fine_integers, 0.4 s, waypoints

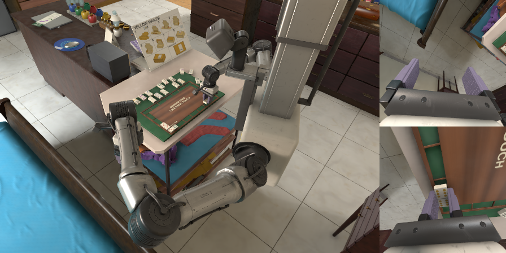R 324 -381 46, 0 0 -100, 92 -39 0, 23. L 438 281 303, 0 0 -100, 0 -100 0, 94. Base. Camera 90 761 1010, 20 -67 -72, -95 -31 3
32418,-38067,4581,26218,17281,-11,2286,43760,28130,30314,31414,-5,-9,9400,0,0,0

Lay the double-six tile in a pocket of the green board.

32438,-37987,3481,26203,17305,-12,1790,43776,28124,30323,31416,-7,-6,9400,1,-4,1
